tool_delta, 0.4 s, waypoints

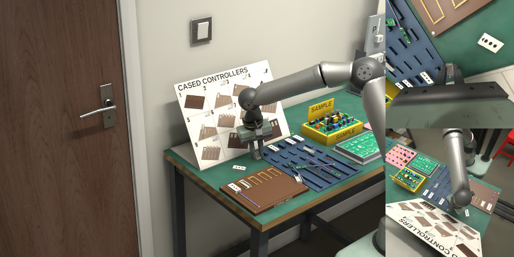R 208 842 1461, 16 98 11, -97 18 -19, 16. Camera 857, -1 45 89, 100 2 0

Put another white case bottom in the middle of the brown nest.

R500499495500500500496
